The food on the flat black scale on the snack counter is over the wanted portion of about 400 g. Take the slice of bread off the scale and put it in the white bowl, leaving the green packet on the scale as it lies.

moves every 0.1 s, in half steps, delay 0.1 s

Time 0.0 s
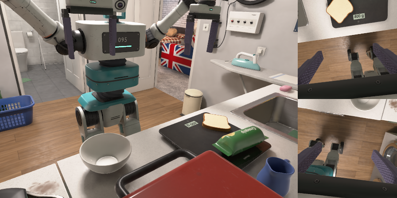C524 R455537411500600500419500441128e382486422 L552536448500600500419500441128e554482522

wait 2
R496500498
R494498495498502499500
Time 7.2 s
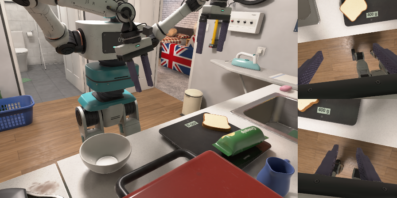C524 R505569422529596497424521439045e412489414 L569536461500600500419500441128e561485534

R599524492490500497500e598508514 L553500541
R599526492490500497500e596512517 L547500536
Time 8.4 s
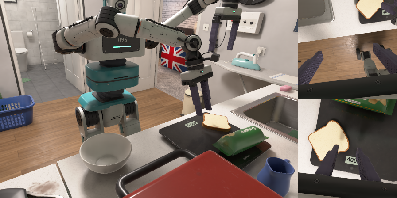C524 R561589418530593478423510437045e467514433 L582536470500600500419500441128e564488541

R521512497496502498500
R511506496
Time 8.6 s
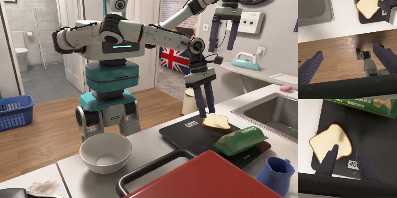C524 R564590418530593477422509438045e469517434 L582536470500600500419500441128e564488541

R503502499
hold
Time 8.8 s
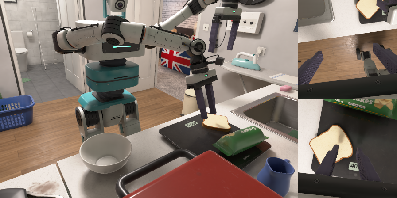C524 R564591418530592476422509438045e470517435 L582536470500600500419500441128e564488541

hold
hold
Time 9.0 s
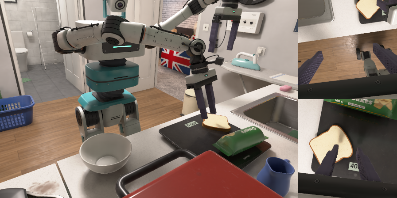C524 R564591418530592476422509438045e470517435 L582536470500600500419500441128e565488541

hold
Re496508494
Re496524485
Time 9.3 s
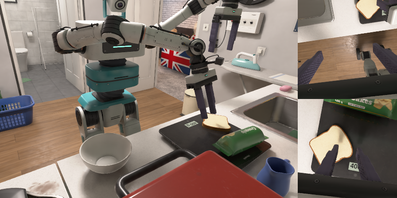C524 R564591418530592476422509438045e469518434 L582536470500600500419500441128e565488541

R500502500e495532482
Re496532485
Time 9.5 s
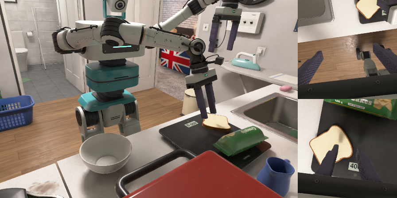C524 R564591418530592476422510438045e469521432 L582536470500600500419500441128e564488541

Re495534487
R500502500e499542488
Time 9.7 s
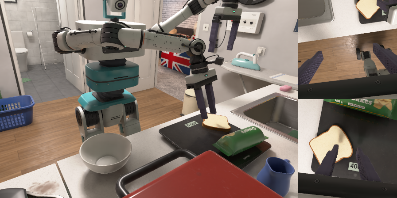C524 R564591418530592476422510438045e469525431 L582536470500600500419500441128e564488541

Re500544491
Re498540495
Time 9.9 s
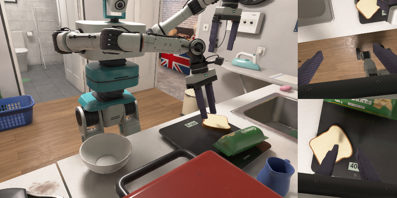C524 R564591418530592476422510438045e469530430 L582536470500600500419500441128e565488541

Re503538499
R500504500e502536501
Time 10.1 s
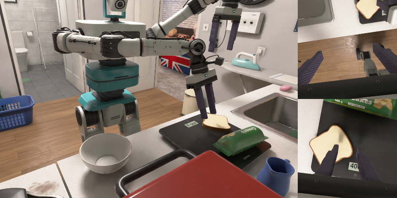C524 R564591418530592476422510438045e469534429 L582536470500600500419500441128e565488541

R500514500496502503500e506526510 Le500504500
R500526500496502505500
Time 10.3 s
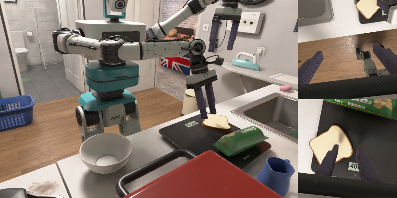C524 R564591417530592476422509438045e470537430 L582536470500600500419500441128e564489541

R502528501496502505500
R500530500497500505500
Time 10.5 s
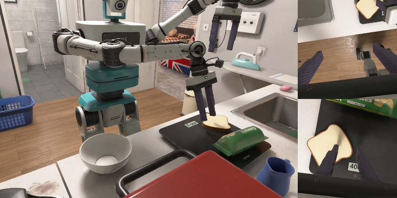C524 R564594417528592474421507439045e471539432 L582536470500600500419500441128e565489541

R500530500
R500526500
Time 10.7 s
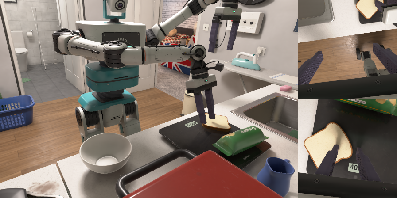C524 R564598418526593474421505438045e472540433 L582536470500600500419500441128e565489541

R496516498
R490506493502500501500
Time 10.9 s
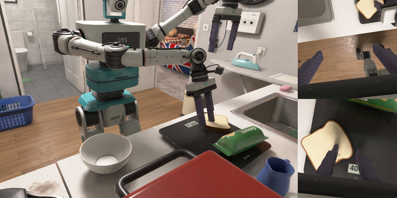C524 R564600418526593474421505438045e471541433 L582536470500600500419500441128e565489541

R477502482505500503500
R466502475509500504500
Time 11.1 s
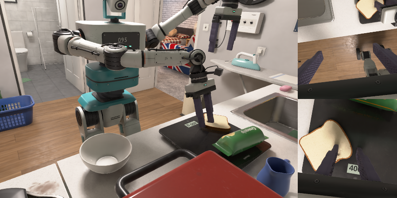C524 R563600417526593474421505438045e470541430 L582536470500600500419500441128e565489541

R457502468511500505500
R457502468512500508500
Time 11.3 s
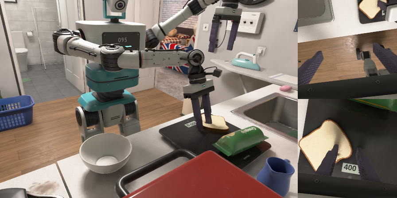C524 R559600413525594478421506439045e466542426 L582536470500600500419500441128e565489541

R459502469512500508500
R459502469510500507500
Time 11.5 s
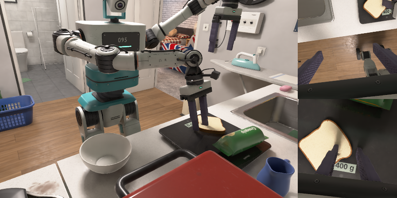C524 R554601410522596482421507439045e464542423 L582536470500600500419500441128e565489541

R459502469511500505500
R458500471511500505500e473496474
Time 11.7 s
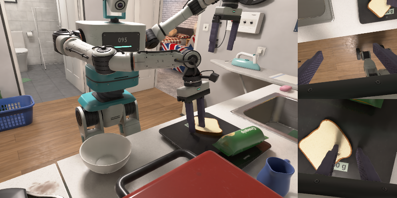C524 R550601407520597486421507439045e461543420 L582536470500600500419500441128e565489541

R458502471510500507500
R459500469510500507500
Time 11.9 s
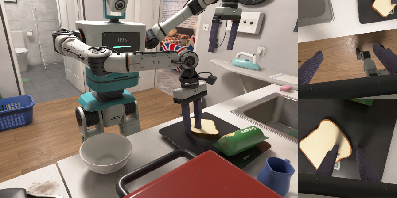C524 R545601403518598490421509439045e458542417 L582536470500600500419500441128e565488541

R459502469512500508500
R457502468511500505500
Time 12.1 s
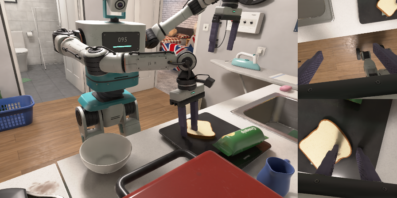C524 R541601400516599494421509440045e456542416 L582536470500600500419500441128e565489541

R458502471511498505500
R459502469511498505500
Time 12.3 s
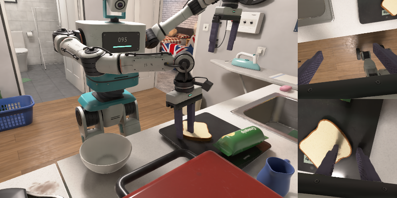C524 R536601397514599498421510440045e453543414 L582536470500600500419500441128e565489541

R459502469515500501500
R461504470521500493500
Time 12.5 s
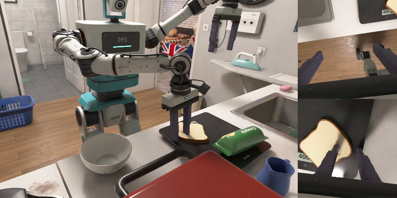C524 R532601393513599503421512440045e451543412 L582536470500600500419500441128e565489541

R466506475522500486500
R472506480518500480500
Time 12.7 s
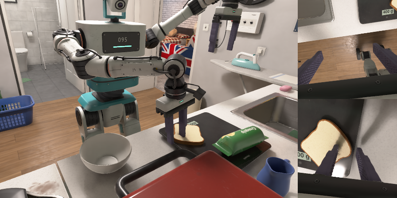C524 R528601390517598511422520441045e445545409 L582536470500600500419500441128e565489541

R477504484517500479500
R482504487513500482500
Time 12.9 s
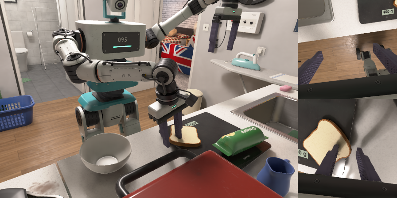C524 R525602388524595518424530443045e439549406 L582536470500600500419500441128e565489541

R491502491507500490500
hold
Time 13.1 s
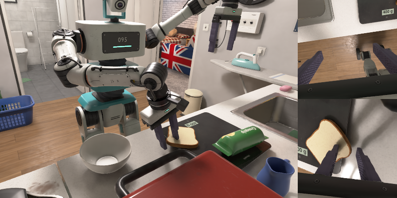C524 R523602387530593522426537444045e436550405 L582536470500600500419500441128e565489541

hold
hold
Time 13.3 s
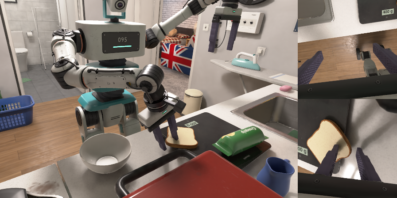C524 R523602387530593522426538444045e436550405 L582536470500600500419500441128e565489541

R496502498504500497500
R495502497506500492500e481504493
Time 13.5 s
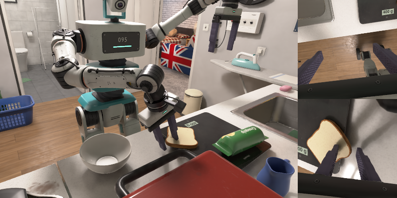C524 R523602387530593523426538444045e435551405 L582536470500600500419500441128e565489541

R498500499511500486500
R504496502514500480500
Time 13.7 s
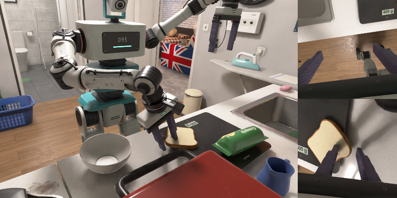C524 R522603386534591525428542446045e433552404 L582536470500600500419500441128e565488541

R508498506518500477500
R514500509518500476500
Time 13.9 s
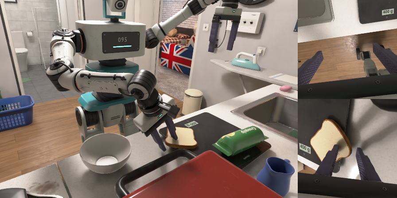C524 R523602387541586531431551449045e430554404 L582536470500600500419500441128e565488541

R515502510515502478500
R514500509513502482500
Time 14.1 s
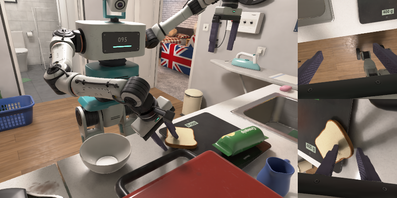C524 R525602388549580536436561452045e428558404 L582536470500600500419500441128e565488541

R508492506508500488500
R505486504
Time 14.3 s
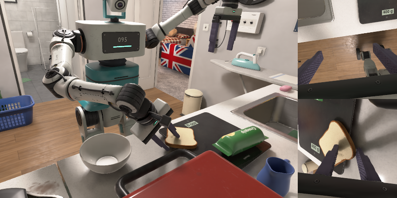C524 R526602389553575540440566456045e428559404 L582536470500600500419500441128e565488541

hold
hold
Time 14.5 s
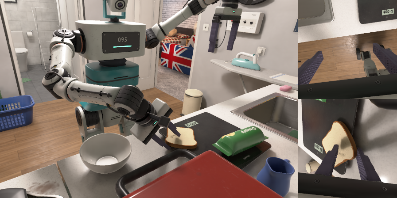C524 R526601389554574540441567456045e428559404 L582536470500600500419500441128e565488541

hold
R500500500500500500463
hold
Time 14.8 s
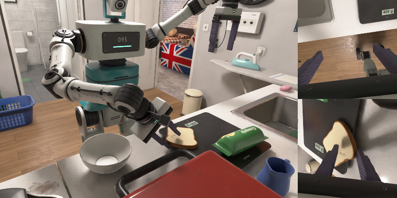C524 R526601389554574540441567456045e428559404 L582536470500600500419500441128e565488541

hold
hold
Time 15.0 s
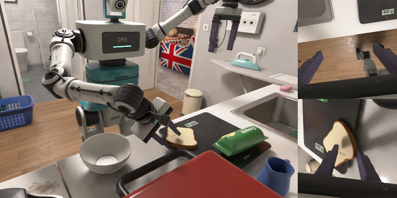C524 R526600389554574540441567456035e428559404 L582536470500600500419500441128e565488541

hold
hold
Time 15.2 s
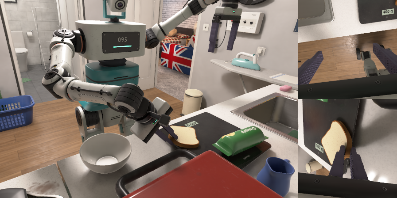C524 R526600389554574540441567456008e428559404 L582536470500600500419500441128e565488541

hold
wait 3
R498486499
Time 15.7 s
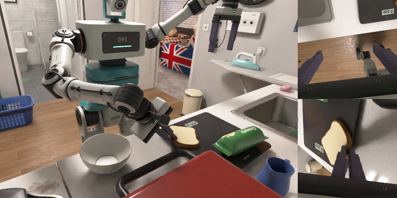C524 R526600389554574540441567456008e428559404 L582536470500600500419500441128e565488541

R496470498
R493452497
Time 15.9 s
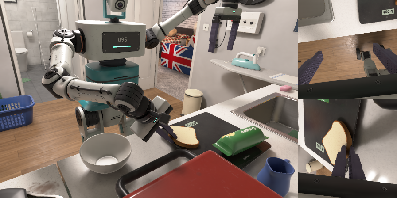C524 R526597389554574540441567456008e427558404 L582536470500600500419500441128e565488541

R487440494
R480426490
